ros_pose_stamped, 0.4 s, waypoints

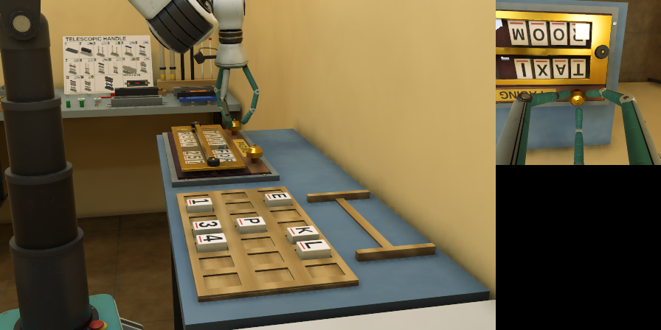R 486 64 54, 4 5 -100, 64 77 7, 38, tips 0 -25 198, 21 13 199, -22 14 198. Base. Camera 26 -1263 360, 34 90 -29, 94 -35 0
pose: {position: {x: 0.4860, y: 0.0645, z: 0.0536}, orientation: {x: 0.339, y: 0.940, z: 0.033, w: 0.012}}
gripper: {position: 0.0376}
thumb: {thumb_x: 0.0000, thumb_y: -0.0250, thumb_z: 0.1981}
index: {index_x: 0.0208, index_y: 0.0126, index_z: 0.1992}
middle: {middle_x: -0.0219, middle_y: 0.0144, middle_z: 0.1983}
base: {forward: 0.0000, left: 0.0000, turn_left: 0.000}

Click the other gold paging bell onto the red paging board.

pose: {position: {x: 0.4716, y: 0.0661, z: 0.1336}, orientation: {x: 0.339, y: 0.940, z: 0.032, w: 0.011}}
gripper: {position: 0.0860}
thumb: {thumb_x: 0.0000, thumb_y: -0.0510, thumb_z: 0.1990}
index: {index_x: 0.0445, index_y: 0.0260, index_z: 0.1993}
middle: {middle_x: -0.0441, middle_y: 0.0259, middle_z: 0.1992}
base: {forward: 0.0001, left: 0.0001, turn_left: 0.000}
